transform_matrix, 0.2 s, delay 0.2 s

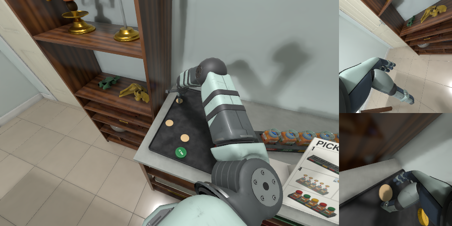R 587 -515 45, 0 0 -100, 72 -69 -1, 60, tips 13 3 104, 20 76 105, 5 75 105, -8 34 55. L 379 228 321, 0 0 -100, -100 0 0, 81, tips 13 10 103, 18 -89 104, 3 -89 105, -11 -90 102. Base. Head -39 49. Camera 115 -49 639, 51 -41 -75, -63 -78 0
right matrix: 0.693 0.721 -0.005 0.587 0.721 -0.693 0.003 -0.515 -0.001 -0.006 -1.000 0.045; gripper: 0.060; thumb: 0.013 0.003 0.104; index: 0.020 0.076 0.105; middle: 0.005 0.075 0.105; ring: -0.008 0.034 0.055
left matrix: -0.002 -1.000 0.000 0.379 -1.000 0.002 -0.001 0.228 0.001 0.000 -1.000 0.321; gripper: 0.081; thumb: 0.013 0.010 0.103; index: 0.018 -0.089 0.104; middle: 0.003 -0.089 0.105; ring: -0.011 -0.090 0.102
base: 0.000 0.000 0.000
head: -0.676 0.849

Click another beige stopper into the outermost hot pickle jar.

right matrix: 0.693 0.721 -0.003 0.588 0.721 -0.693 0.003 -0.515 0.000 -0.004 -1.000 0.018; index: 0.020 0.075 0.105
left matrix: -0.002 -1.000 0.000 0.379 -1.000 0.002 0.000 0.228 0.000 0.000 -1.000 0.321
head: -0.674 0.849
